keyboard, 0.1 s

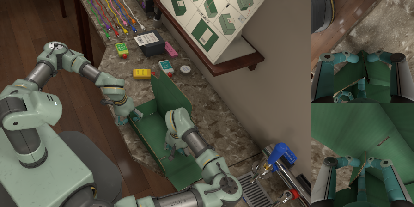R 161 1046 621, 12 99 11, -68 0 73, 0, tips 0 -13 130, 2 2 133, -7 2 133. L -38 1055 769, 26 96 9, -25 -2 97, 25, tips 0 21 130, 16 -9 128, -19 -13 132. Base. Camera 1075, 5 77 63, 100 -7 0

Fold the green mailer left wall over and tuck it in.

R> z13 L> x16
